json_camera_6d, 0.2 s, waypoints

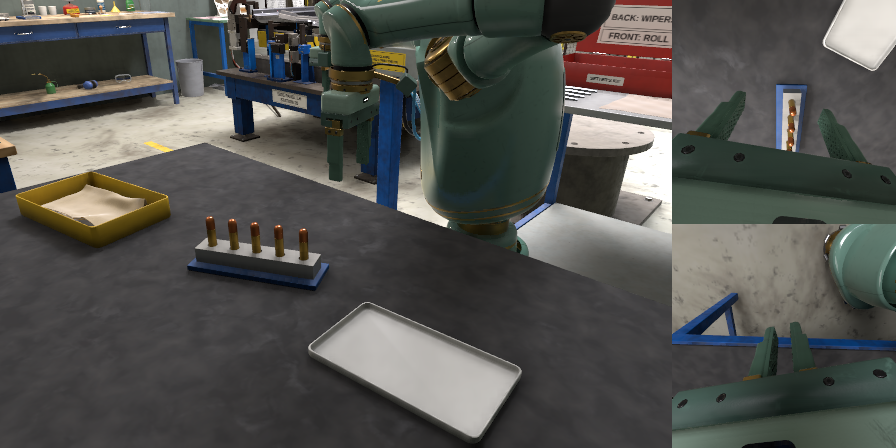R -15 -368 1427, -1 90 44, 88 21 -43, 16. L 23 -97 823, -1 90 43, -47 37 -80, 87. Base. Camera 486, 0 -90 -44
{"right": {"position": [-0.015, -0.368, 1.427], "rotation": [0.479, -0.381, 0.791, 0.878, 0.214, -0.428], "gripper": 0.016}, "left": {"position": [0.023, -0.097, 0.823], "rotation": [0.883, 0.209, -0.421, -0.470, 0.372, -0.801], "gripper": 0.087}, "base": [0.000, 0.000, 0.000]}

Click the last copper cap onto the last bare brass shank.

{"right": {"position": [-0.015, -0.368, 1.427], "rotation": [0.479, -0.381, 0.791, 0.878, 0.214, -0.428], "gripper": 0.016}, "left": {"position": [0.025, -0.097, 0.823], "rotation": [0.880, 0.203, -0.429, -0.475, 0.373, -0.797], "gripper": 0.087}, "base": [0.000, 0.000, -0.001]}
